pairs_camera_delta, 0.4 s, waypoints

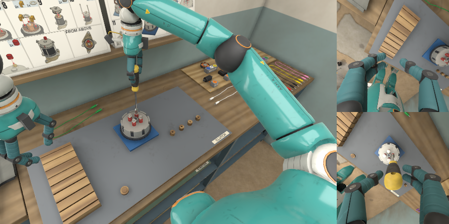R -117 -130 624, -9 68 73, 6 -72 69, 42, tips 0 -30 145, 12 29 147, -12 29 147. L -307 86 431, -9 68 73, 39 -65 66, 30, tips 0 24 145, 12 -23 147, -12 -23 147. Base. Camera 692, 9 -68 -73

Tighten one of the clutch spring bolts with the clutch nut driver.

R: position x=+1 y=-1 z=+1 rotation rx=+4.6 ry=-36.3 rz=-39.3 grip=+1 thumb thumb_x=+0 thumb_y=-1 thumb_z=+0 index index_x=+0 index_y=+0 index_z=+0 middle middle_x=+0 middle_y=+0 middle_z=+0 | L: position x=+0 y=+0 z=+0 grip=-1 thumb thumb_x=+0 thumb_y=+0 thumb_z=+0 index index_x=+0 index_y=+1 index_z=+0
